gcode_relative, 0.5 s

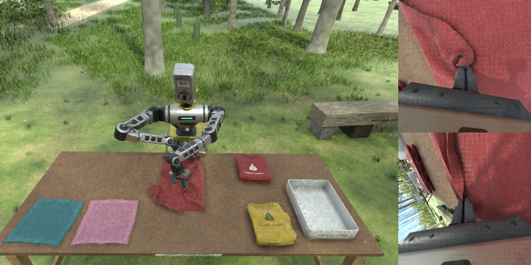R 268 40 764, 4 76 -64, -4 -64 -76, 3. L 529 -18 766, 1 31 -95, -47 -84 -28, 4. Base. Camera 1556 -30 1803, -84 7 -54, 7 100 2

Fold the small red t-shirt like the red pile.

T1 G91 G1 X-0.3 Y-3.7 Z6.7 A-1.9 B0.1 C0.1 S22.4
T2 G91 G1 X-6.7 Y-15.4 Z3.6 A0.1 B-0.4 C0.5 S22.2
